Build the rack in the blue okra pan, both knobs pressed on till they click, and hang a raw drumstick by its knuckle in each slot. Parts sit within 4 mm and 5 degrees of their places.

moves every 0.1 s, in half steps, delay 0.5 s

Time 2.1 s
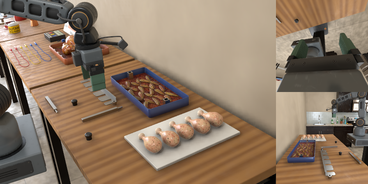C526 R459604492499600500537500407094e377539500

R447536580498532521467
R446536582499532523500
R445536583502532523500
R445536583503532521500
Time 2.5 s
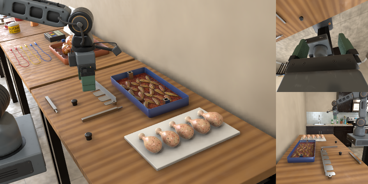C526 R450610505490599497523499403084e374538501

R445536583503532521500
R446536584504532522500
R448536585506532521500
R449536584508532520500
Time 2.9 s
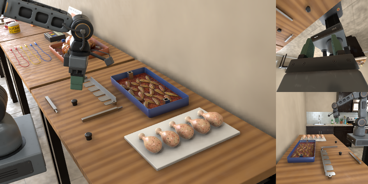C526 R439618523474597499500499400048e376538502

R449534584508534520500
R448536585508534520500
R448536585511532519500
R450534587512532518500
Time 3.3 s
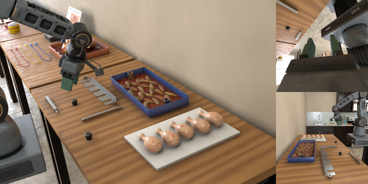C526 R427626541461592509477499403046e380539504

R452534586513532516500
R451534585515534517500
R451534585515534517500
R452534586516532516500
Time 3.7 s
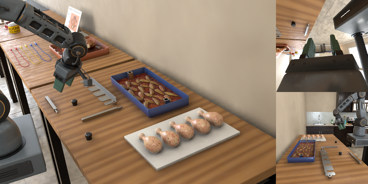C526 R415634560452584524454499411046e384540509

R454534587517532514500
R454536584517532514500
R456534581517532511500
R459532576514528507500
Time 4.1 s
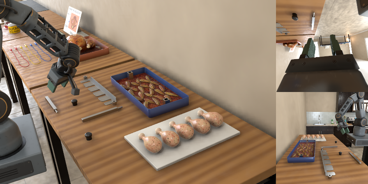C526 R403642580450574546432499427046e389542518

R466526562511520505500
R477518545508510503500
R489510524504504501500
hold
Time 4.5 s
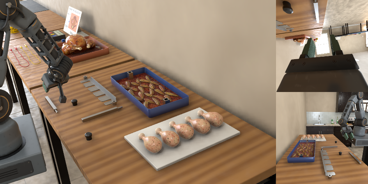C526 R394649597455564562419499442046e391545527

hold
hold
hold
hold
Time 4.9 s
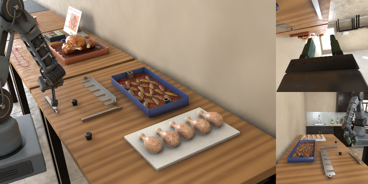C526 R387654609461558572412500452046e390550538

hold
R493516514500500500480
R485534531
R477552545
R475564553502502501500
R472570553
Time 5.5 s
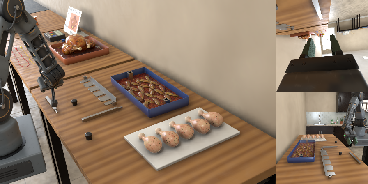C526 R388654609461557572412500452046e390550539

R476566547
R486556529
R495544511
R499526502
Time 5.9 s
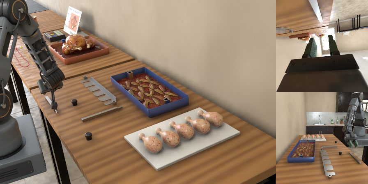C526 R385661615461557572412500452032e390556546

hold
hold
hold
R500500500500500500474
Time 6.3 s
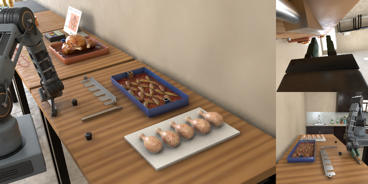C526 R380675625461557573412500453026e390568560

hold
hold
hold
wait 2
R501496498
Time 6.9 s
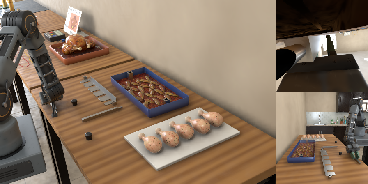C526 R380678625461557573412500453026e390571562

R501476498
R504454498498498499500
R522444493492490494500
R544446484482484491500
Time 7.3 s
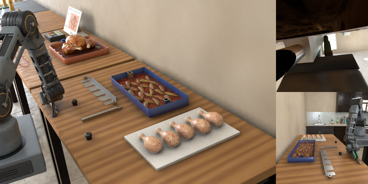C526 R380678625461557573412500453014e390571562

R569454476478480486500
R583466473479478484500
R587474474479478484500
R582478475479480484500
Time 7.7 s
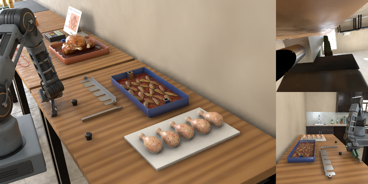C526 R380673625461557572412500453014e390567558

R565480478484486487500
R546484485491490492500
R524492492
R507498497497498498500
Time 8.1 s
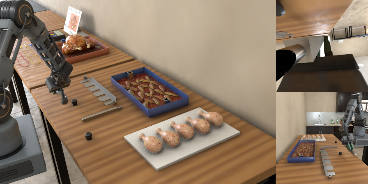C526 R393663620458570558420501440014e394559549

R500500500498500499500
hold
B501500501
B505500509
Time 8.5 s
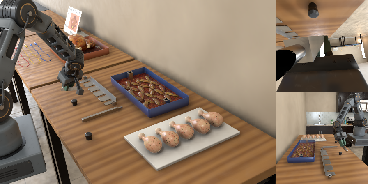C526 R407659615459580544427500431014e398557545

B512500523
R499500502 B520501540
B527501554
B533502563
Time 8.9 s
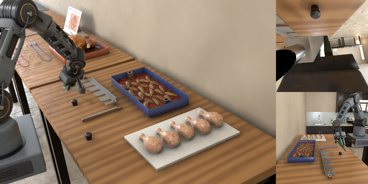C526 R408659615459581543428500431014e398557545

R500498500 B536502568
B536502569
B535502566
B531502560
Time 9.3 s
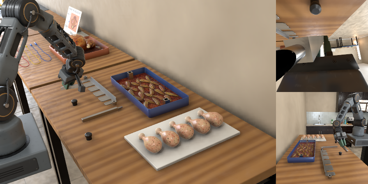C526 R405659620456580541432500427014e399557549

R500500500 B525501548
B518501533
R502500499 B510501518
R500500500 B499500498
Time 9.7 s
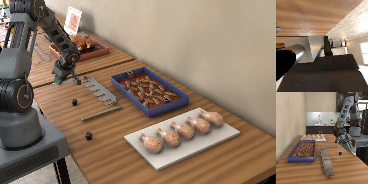C526 R392659634449580531448500415014e401557563

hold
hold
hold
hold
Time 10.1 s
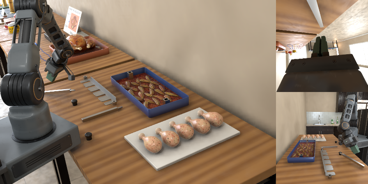C526 R381659643445581523462500408000e400557574

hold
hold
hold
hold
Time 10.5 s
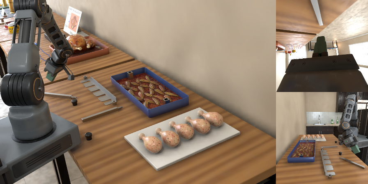C526 R381659642445580523461500408000e400557574

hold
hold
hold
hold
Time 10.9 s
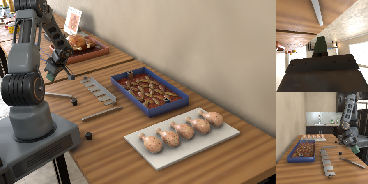C526 R381659642445580523461500408000e400557574

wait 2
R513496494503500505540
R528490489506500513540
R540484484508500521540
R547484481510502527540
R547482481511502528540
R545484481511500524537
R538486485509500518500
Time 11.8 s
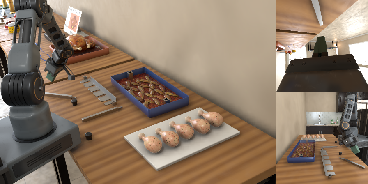C526 R382659642444580524461500408000e401557574

R528490489506500513500
R515496493503500508500
hold
hold
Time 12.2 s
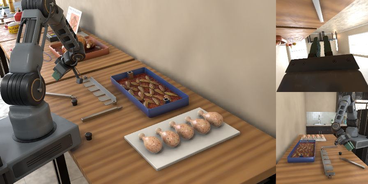C526 R392655638430564531460500408023e411557572

hold
hold
hold
hold
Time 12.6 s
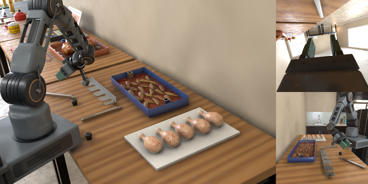C526 R398653635425557533460501408046e414558571

R485516507500500500480
R470536512
R453556519
R445568521
R445574521
R451572520
R468562513500500500500
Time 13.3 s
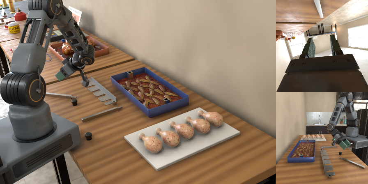C526 R396654636425557533460501408046e414559572

R487546506
R497524499
hold
R502500499
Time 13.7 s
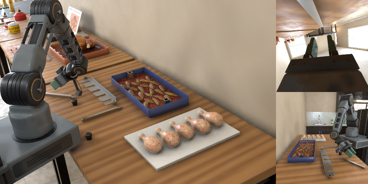C526 R385668641424557533460500408027e410568582

hold
hold
hold
R500500500500500500474
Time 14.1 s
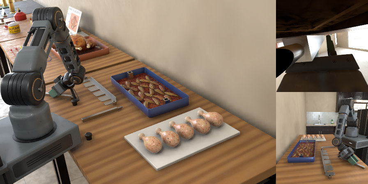C526 R381678643424557533461500408026e409575588

hold
hold
hold
hold
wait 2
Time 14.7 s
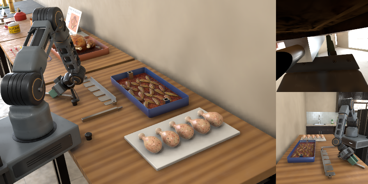C526 R381678642424557533460500408026e409575588

hold
R500488500
R500464500
R507446500500496493500
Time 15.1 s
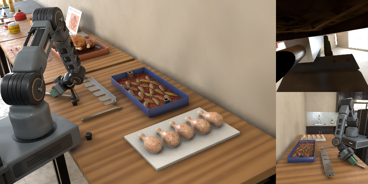C526 R381678642424557533461500408014e409575588

R523440502501490480500
R539446506501484471500
R552456507499482469500
R560468509499484469500
R564472511501484468500
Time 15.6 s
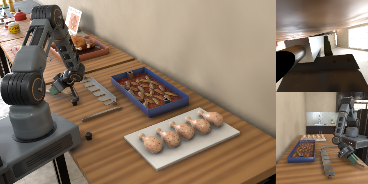C526 R381672642425558532461501408014e408570585

R569474511501484468500
R571478511500484467500
R574482512500482467500
R575482514501482468500
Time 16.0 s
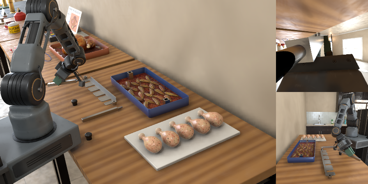C526 R390663643435572525472508404014e408564579

R575484514501484468500
R577486512501484468500
R578486514500482467500
R578488514500482467500
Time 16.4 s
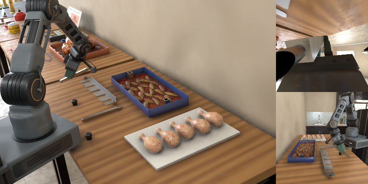C526 R406658646452586518487513402014e410561576

R578490514501484468500
R580492513501484468500
R578490514500482467500
R579490516500482467500
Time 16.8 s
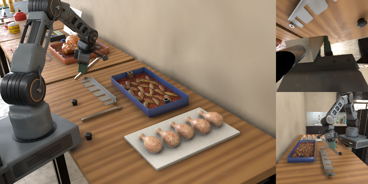C526 R423654648471595513503515401014e412561575

R579492516501484468500
R578494514501484468500
R577494512501482468500
R574494515501484468500
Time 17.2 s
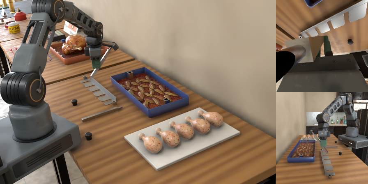C526 R440652651494599511519512403014e415563577

R565496513501488476500
R551498510501490483500
R536498508501494490500
hold
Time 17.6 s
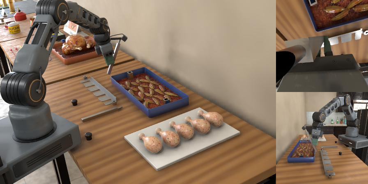C526 R457650655516598512533506406014e417566578

R503500501
hold
hold
hold
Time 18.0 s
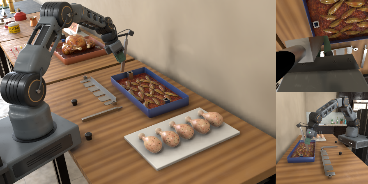C526 R471649657531594515542500409014e421569580

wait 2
R503502505503500493500
R507506515506500487500
R508512523509500480500
R511512528511500476500
R510512527511500476500
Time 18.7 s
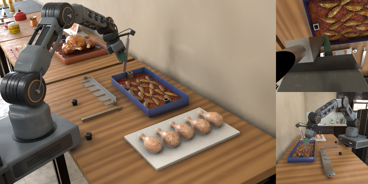C526 R472649657531594514542500409014e421570580

R508510523509498480500
R504512514507498488500
R502514506504500495500
R500516500
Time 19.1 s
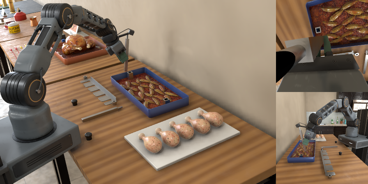C526 R473651660540590518542500409014e420572582

R500514500
hold
hold
hold
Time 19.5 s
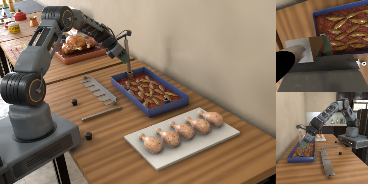C526 R475653665551582524543499410014e419574584

R499514498
R499530498
R500540500
R500538500
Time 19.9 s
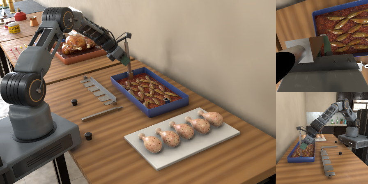C526 R475656666552582524542500409014e419576585

R499530498
R499520498
R499510498
hold
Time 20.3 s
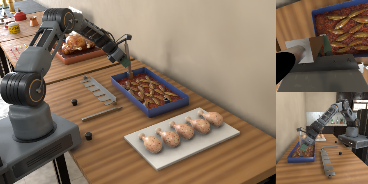C526 R475659665552582524543500410014e420577586

hold
R499500498500500500532
hold
hold
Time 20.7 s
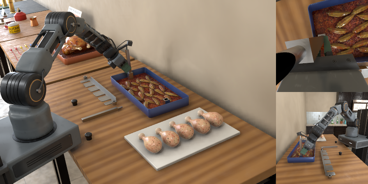C526 R475666666552582524543500410014e421581588

hold
hold
hold
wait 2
R497496499
